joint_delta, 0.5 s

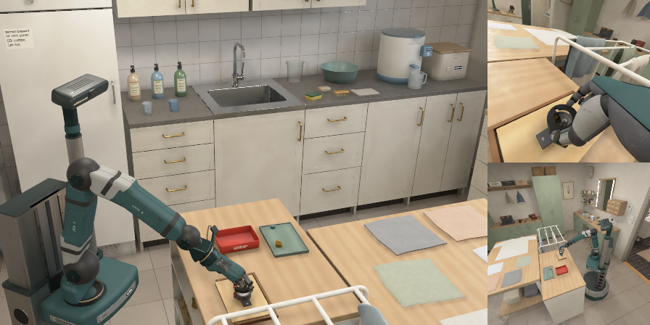R joints -14 3 123 7 39, 558 154 62, 16 43 -89, 96 -29 3, 36, tips 15 12 124, 15 80 125, 6 44 66. Torso joints 476. Base. Camera 1115 -1051 1104, -38 82 -42, 91 42 0

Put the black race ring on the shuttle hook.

R501504503490495484t501507500i500494500m500500500 B500500500
